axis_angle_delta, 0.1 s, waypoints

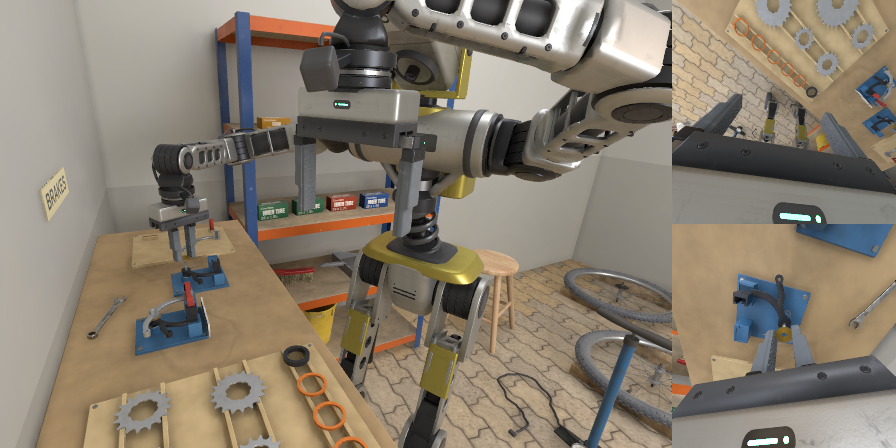R 381 -383 935, 0 0 -100, 100 -1 0, 22. L 477 111 1167, 0 0 -100, 0 -100 0, 110. Base. Camera 785 310 1283, -77 -54 -34, -59 81 4

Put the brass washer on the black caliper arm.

right position: 0.0 0.1 -0.7; rotation: 0.62 -0.18 0.76 0.2; gripper: 2.0
left position: 0.0 -0.1 0.0
base: 0.0 0.0 0.0
